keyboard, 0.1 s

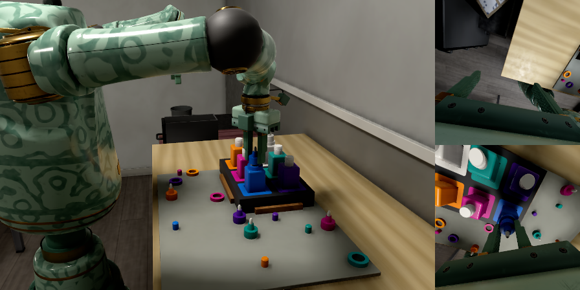R 86 314 814, 0 100 0, 70 -1 -71, 29. L -159 196 1327, 1 100 0, 24 0 -97, 110. Base. Camera 449, -1 33 94, 100 2 0

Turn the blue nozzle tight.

R> e12 x15
